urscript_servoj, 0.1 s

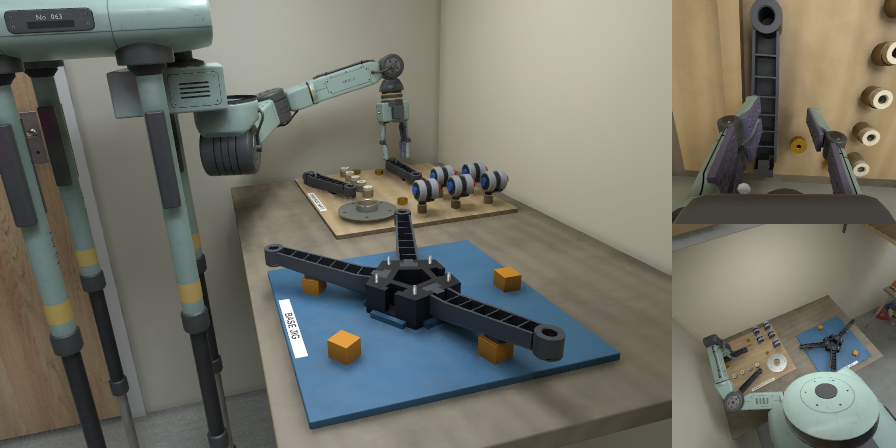R joints -73 95 77 78 -99 -103 79, 715 301 93, 0 -12 -99, -100 -5 1, 49. Torso joints 595. Base. Camera 181 -1066 419, 23 91 -35, 96 -26 -6
servoj([-1.2744, 1.6583, 1.3490, 1.3644, -1.7363, -1.7932, 1.3826])
rq_move(152)
set_torso([0.595])
set_base([0.000, 0.000, 0.0000])

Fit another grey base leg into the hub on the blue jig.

servoj([-1.2118, 1.6637, 1.3734, 1.1992, -1.7022, -1.7922, 1.5355])
set_torso([0.596])
